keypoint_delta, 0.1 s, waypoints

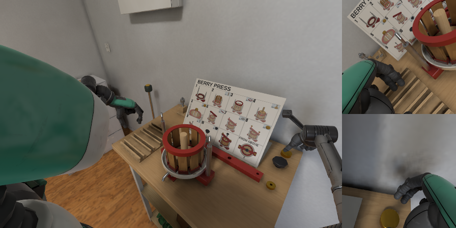R 460 521 479, -17 94 29, 87 0 50, 50, tips 15 14 124, 24 79 125, 6 79 125, -10 40 66, -22 39 60. L -204 378 538, 0 100 1, -87 0 -49, 44, tips 15 -17 124, 24 -77 126, 6 -77 125, -10 -40 65, -22 -39 59. Base. Camera 580, -5 54 84, 100 10 0

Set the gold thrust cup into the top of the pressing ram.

R502524503504501501496501497t500500500i500500500m500500500r500500500l500500500 L500500500496500498504500502t500501500i500499500m500499500r500500500l500500500 B500500500
